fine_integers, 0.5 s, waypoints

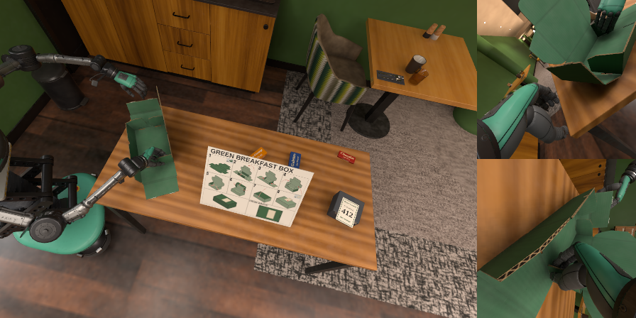R 700 -127 23, 65 -7 -75, -6 99 -14, 0, tips 15 41 124, 23 54 126, 4 52 124, -13 50 122, -28 50 109. L 655 273 73, 26 -7 -96, -79 55 -26, 52, tips 15 -13 124, 21 -80 126, 4 -80 125, -12 -81 122, -28 -83 109. Base. Camera 792 -729 1065, 23 43 -87, 94 -32 9
70003,-12715,2266,-1321,24267,-1455,0,1498,4116,12369,2278,5442,12575,359,5227,12394,-1327,5036,12168,-2800,5025,10924,65498,27304,7313,-13695,25898,-2810,5156,1495,-1350,12430,2082,-8002,12571,426,-8009,12547,-1205,-8090,12199,-2761,-8273,10921,0,0,0

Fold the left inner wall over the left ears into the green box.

70134,-12689,2200,-1317,24276,-1447,0,2096,7007,10954,2063,4139,12043,417,4554,12069,-1226,4857,12057,-2794,5021,10924,67207,22414,7968,-9595,26850,-4698,5180,1522,-1353,12492,2106,-7957,12571,429,-8026,12551,-1208,-8074,12197,-2771,-8275,10919,-7,4,-5
